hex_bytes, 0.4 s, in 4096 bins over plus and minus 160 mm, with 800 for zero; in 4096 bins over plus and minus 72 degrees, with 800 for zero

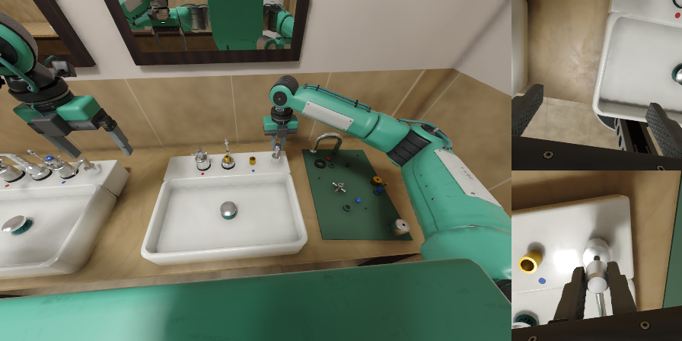R 83 443 484, 0 100 0, 99 0 11, 23. L -361 278 287, 0 100 0, 100 0 8, 110. Base. Camera 628, 0 77 63, 100 0 0

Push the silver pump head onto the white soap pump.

8007FD882800800800FFF800800800800800800000800800800
